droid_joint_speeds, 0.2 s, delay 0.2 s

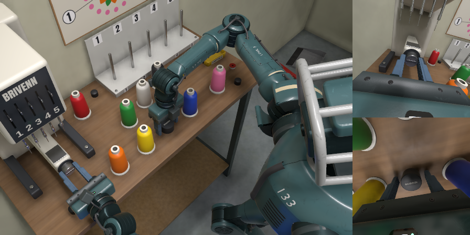R joints 106 69 -105 118 -85 87 -88, 392 -298 16, 1 0 -100, -69 -73 -1, 66. L joints 60 21 -63 88 14 -18 46, 636 -62 124, 72 -70 0, -70 -72 1, 31. Torso joints 253. Base. Camera 344 351 901, 2 -61 -79, -100 -2 0

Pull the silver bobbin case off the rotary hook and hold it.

[0.00, 0.00, 0.00, 0.00, 0.00, 0.00, 0.00, 0.40, 0.02, -0.04, -0.01, -0.06, 0.00, 0.02, -0.01, 0.84, 0.000, 0.000, 0.000, 0.00]
